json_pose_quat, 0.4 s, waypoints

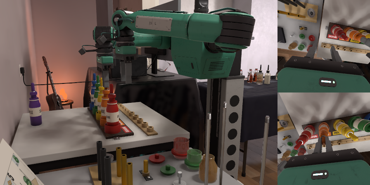R 602 127 192, 0 0 -100, 0 -100 0, 13. L 561 297 235, 0 0 -100, 0 -100 0, 50. Base. Camera 824 1175 368, -33 -92 -20, -94 34 -1
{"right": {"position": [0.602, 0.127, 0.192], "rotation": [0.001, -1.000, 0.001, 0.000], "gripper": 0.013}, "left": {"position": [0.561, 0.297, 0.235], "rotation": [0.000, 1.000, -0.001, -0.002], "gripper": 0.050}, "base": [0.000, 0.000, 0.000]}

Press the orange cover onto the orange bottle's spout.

{"right": {"position": [0.602, 0.127, 0.198], "rotation": [0.000, -1.000, 0.002, -0.001], "gripper": 0.000}, "left": {"position": [0.562, 0.297, 0.235], "rotation": [-0.001, 1.000, 0.003, -0.001]}}
